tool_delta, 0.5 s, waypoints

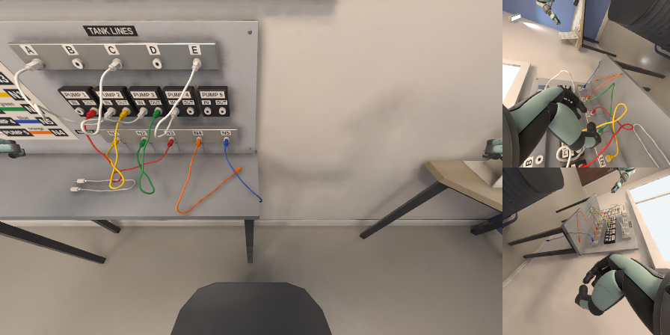R 439 218 209, 12 88 46, -97 0 26, 0, tips 15 31 91, 16 48 92, 6 37 63. L -442 221 210, -12 88 46, -97 0 -26, 12, tips 15 -22 91, 15 -57 92, 5 -36 62. Base. Head 0 43. Camera 1368, 0 77 64, 100 0 0

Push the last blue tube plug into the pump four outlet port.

R500502499500500500500t500500500i500500500m500500499 L500502501500500500501t500500500i500499501m499499499 B529622501
